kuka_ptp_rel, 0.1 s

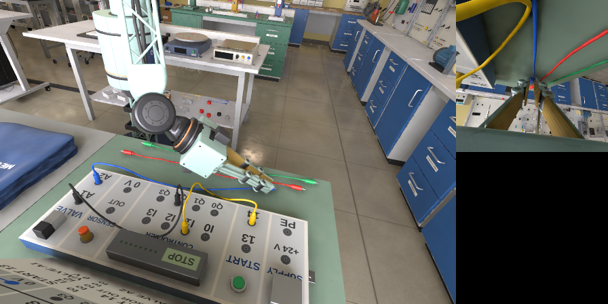R joints 55 74 74 84 52 40, 822 -685 826, 79 22 -57, -27 96 0, 11. Torso joints 226. Camera 808 -1166 1279, -15 78 -61, 97 25 8

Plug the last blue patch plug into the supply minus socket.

PTP_REL {A1 0.02, A2 -0.50, A3 0.54, A4 0.04, A5 0.01, A6 -0.08}
GRIP(6.5)
